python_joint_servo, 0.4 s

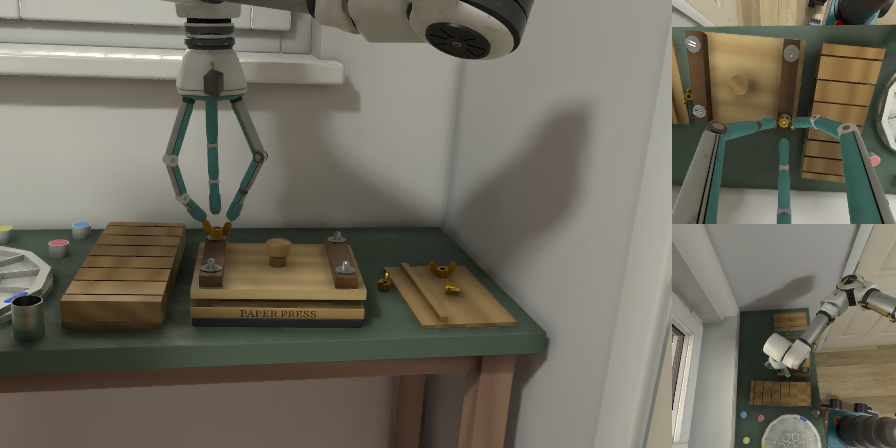R joints 45 49 -66 120 59 -96 -9, 466 -209 99, -1 -4 -100, 29 96 -4, 30, tips 0 -21 199, 18 11 199, -19 11 199. Torso joints 443. Base. Camera -451 -380 380, 95 2 -30, 4 -100 5
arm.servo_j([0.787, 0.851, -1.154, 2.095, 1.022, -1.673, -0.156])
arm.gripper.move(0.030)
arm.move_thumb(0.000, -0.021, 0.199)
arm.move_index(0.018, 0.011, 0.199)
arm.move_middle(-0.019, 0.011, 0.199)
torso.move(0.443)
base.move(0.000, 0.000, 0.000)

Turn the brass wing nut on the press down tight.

arm.servo_j([0.772, 0.891, -1.139, 2.127, 1.036, -1.627, -0.217])
arm.move_thumb(0.000, -0.021, 0.200)
arm.move_index(0.018, 0.010, 0.200)
arm.move_middle(-0.018, 0.010, 0.199)
